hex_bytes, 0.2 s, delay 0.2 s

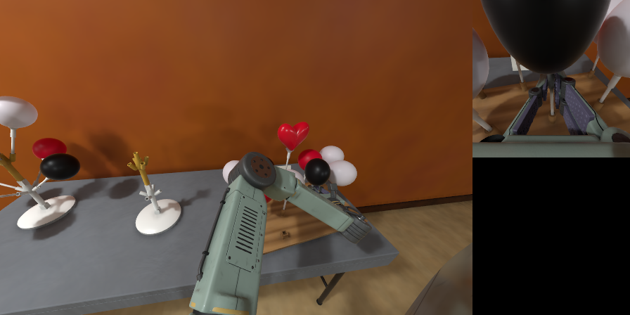R 346 487 534, -2 25 97, 100 0 2, 9. Base. Camera 643, 0 52 85, 100 0 0

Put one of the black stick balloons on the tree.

9C57F171B72B762742FF4800800800
